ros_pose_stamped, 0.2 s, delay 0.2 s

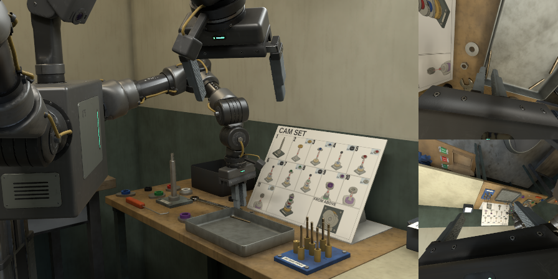R 445 -428 453, 21 53 -82, -93 37 0, 110. L 505 293 60, 7 5 -100, -79 -60 -8, 15. Base. Camera 384 -1127 502, 2 99 -17, 100 -3 -3
right_pose: {position: {x: 0.4452, y: -0.4282, z: 0.4532}, orientation: {x: -0.535, y: 0.790, z: 0.167, w: 0.248}}
right_gripper: {position: 0.1100}
left_pose: {position: {x: 0.5051, y: 0.2927, z: 0.0603}, orientation: {x: -0.895, y: 0.443, z: -0.019, w: 0.038}}
left_gripper: {position: 0.0146}
base: {forward: 0.0000, left: 0.0000, turn_left: 0.000}

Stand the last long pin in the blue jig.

right_pose: {position: {x: 0.4451, y: -0.4284, z: 0.4533}, orientation: {x: -0.534, y: 0.790, z: 0.167, w: 0.248}}
left_pose: {position: {x: 0.4861, y: 0.2999, z: 0.0566}, orientation: {x: -0.862, y: 0.463, z: -0.204, w: -0.007}}
